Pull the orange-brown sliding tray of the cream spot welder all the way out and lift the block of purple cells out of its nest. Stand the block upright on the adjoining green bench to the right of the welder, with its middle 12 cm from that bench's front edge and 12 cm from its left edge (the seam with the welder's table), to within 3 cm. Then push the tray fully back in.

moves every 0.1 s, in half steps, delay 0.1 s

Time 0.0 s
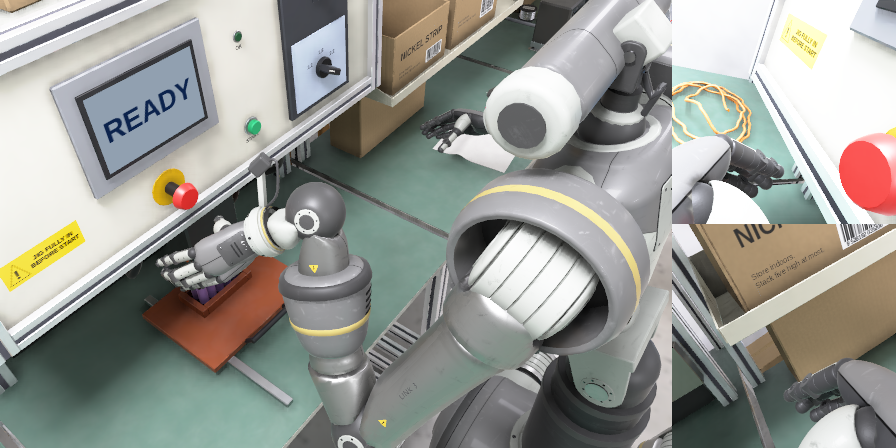C543 R542680500416547472477517596080t513490603i518589604m503590605r489590602l476588586e650682453 L443644391440550563567488573081t513510603i518411604m503411605r489410602l476412586e501689346

hold
L502510504497502500500t500497501i500503501m500504500r500504500l500503501
L505526507492504501500t500493501i500507501m500507500r500507500l500505503
L508544512485508502500t500490501i500510501m500510500r500510500l500507504
L514558518476512506500t500489500i500510500m500510500r500510500
L520562520471514509500t500490500i500510500m500511500r500511500l501506503e531508447
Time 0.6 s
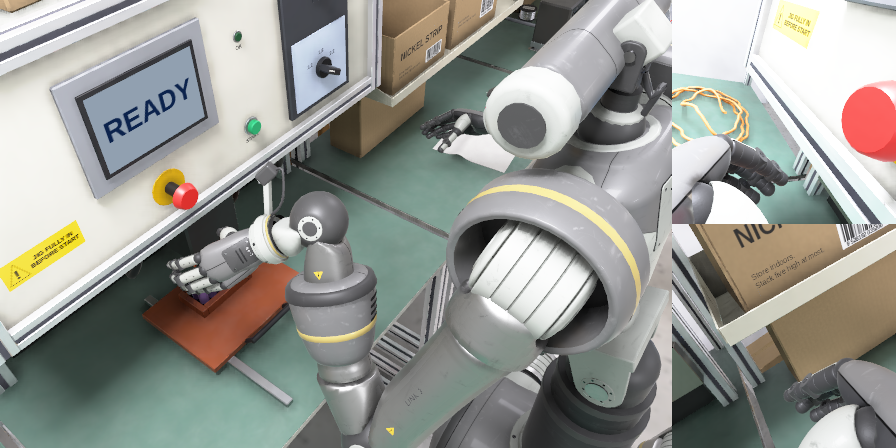C543 R542680500416547472477517596080t513490603i518589604m503590605r489590602l476588586e650682453 L445652394443556560571497570065t513500605i518422606m503421605r490421602l476419590e507691340

L522558520468516509500t500490500i500510500m500511500r500511500l501507502e524502446
L522552520468516509500t500489500i500510500m500511500r500511500l500510502e518498452
L525548520468516512500t500489500i500510500m500511500r500510500l500510500e516496458
L525546520468518512500t500499500i500501500m500501500r500505500l499507499e510494461
L525546520467518511500t501488498i500506499m500503499r500505500l499506498e506494466
